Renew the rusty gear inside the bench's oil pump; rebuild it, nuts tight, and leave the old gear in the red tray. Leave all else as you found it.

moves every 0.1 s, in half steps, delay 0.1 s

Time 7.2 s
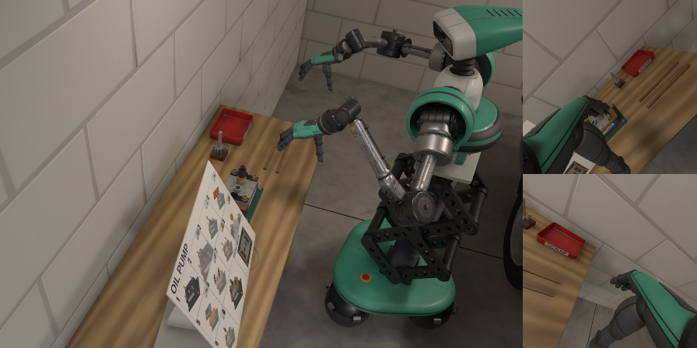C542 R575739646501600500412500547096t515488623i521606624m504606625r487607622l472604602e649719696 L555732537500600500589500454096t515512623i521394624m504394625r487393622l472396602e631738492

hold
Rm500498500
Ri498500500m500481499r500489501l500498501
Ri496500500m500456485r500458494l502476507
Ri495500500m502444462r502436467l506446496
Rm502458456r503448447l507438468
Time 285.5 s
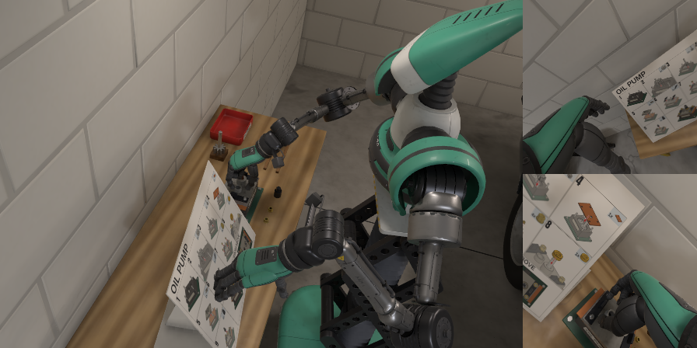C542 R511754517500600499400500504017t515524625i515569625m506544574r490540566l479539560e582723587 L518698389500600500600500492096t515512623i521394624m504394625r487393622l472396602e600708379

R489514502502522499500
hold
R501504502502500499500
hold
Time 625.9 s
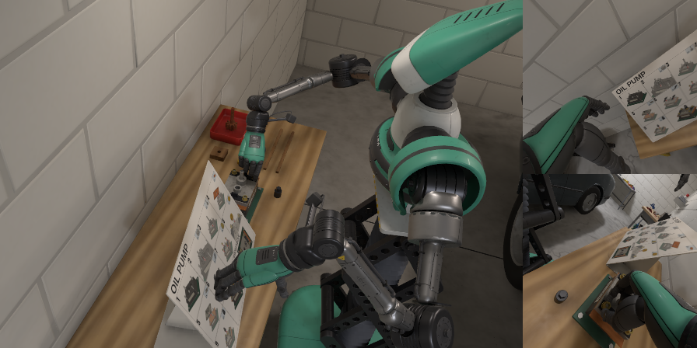C542 R524763540500600501497501400003t515535624i516561624m507544567r491540559l479540554e590704610 L518698389500600500600500492096t515512623i521394624m504394625r487393622l472396602e600708380

R497500499501392497500t501501500
R497500499501386497500
R500500500501386497500t501502499
R501500502500392500500t499501500i500501500m500500507r499500506l500499505
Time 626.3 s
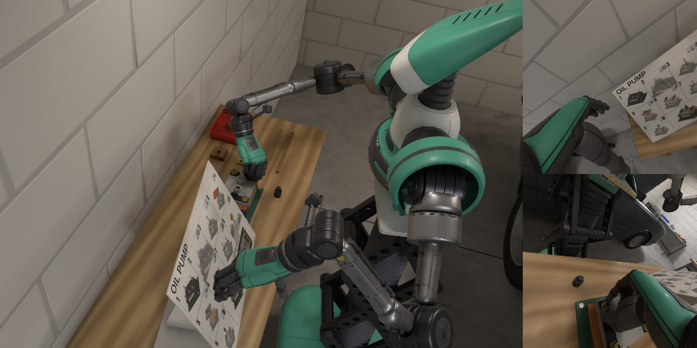C542 R523763540500600501564500423003t517535624i516562624m507544567r491540560l479540554e576705600 L518698389500600500600500492096t515512623i521394624m504394625r487393622l472396602e600708379

R501498502500430500500t499508498i501494498m500500505r499500504l500500504
R500498500501470497500t500514495i502487496m500500501r500501500l500501501
R500500500501494497500m500500497r500500497l501501497
R502500499500506500500r500500497e501494504
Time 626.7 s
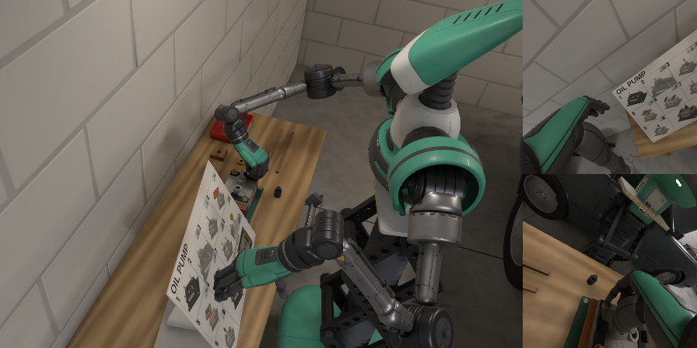C542 R523763540501600501589500454000t516537623i516560624m507544571r490541563l478540557e568704591 L518698389500600500600500492096t515512623i521394624m504394625r487393622l472396602e600708379

R502500499500542500500t500513496i501488496m500500497r500500497l501501498e521498529
R502500499500582500500m500500497l500501498
R500500500500604500500t501515495i502488496m500500497r500501497l500500498
R500500500500610500500t501517494i502486495m500500497l500500498
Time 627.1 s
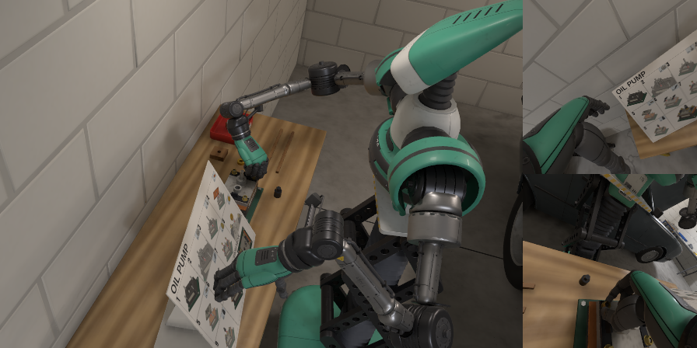C542 R523763540501600501566501425000t516537623i516560624m507544567r490541559l479541554e572704596 L518698389500600500600500492096t515512623i521394624m504394625r487393622l472396602e600708380

R499500498498612501500m500500497r500501498l500501498
R499500498498604501500t501513495i501489496m500500498l500501499e574488559
R499498498498568501500t500504499i501496499m500500501r500500501l500500501
R498500497498528501500t500499500i501501500
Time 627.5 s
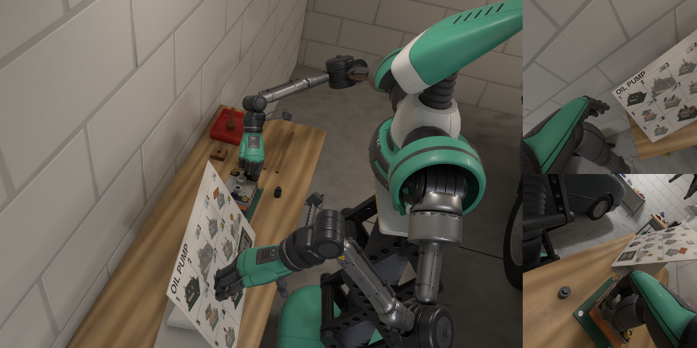C542 R524763540501600501499501400000t516537624i516560624m507544564r490542557l478541552e587704609 L518697389500600500600500492096t515512623i521394624m504394625r487393622l472396602e600708379

R496500498500506500500m500500502
R496500498500494500500i500501500
R496500501500456500500
R496500501502414499500
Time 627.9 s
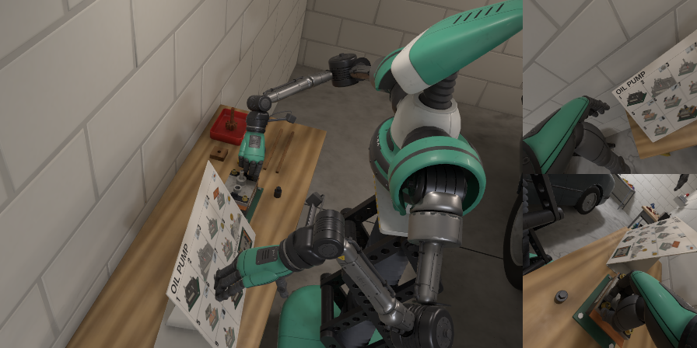C542 R524763540500600501496501400003t516535624i516561624m507544566r490541558l478541553e589703611 L518697389500600500600500492096t515512623i521394624m504394625r487393622l472396602e600708379

R497500499502390499500
R499500498501386497500
R502500499501386497500e423490429
R503500501500394500500t498501500i499501501m499500508r500499507l501498506
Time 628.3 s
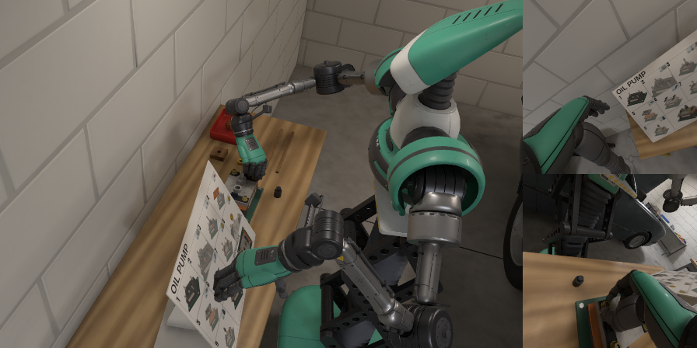C542 R523763540500600501564500423003t517535624i516563624m507544566r490541559l478541553e576705600 L518698389500600500600500492096t515512623i521394624m504394625r487393622l472396602e600708379

R501500502500430500500t498508498i500494499m499500506r500499506l501499505
R500500500501470497500t500515495i502487496m500500502r500500501l500500501
Rt501517493i503484494m500500497l500500498
R502500499502506499500t501518493i503484494l501500498
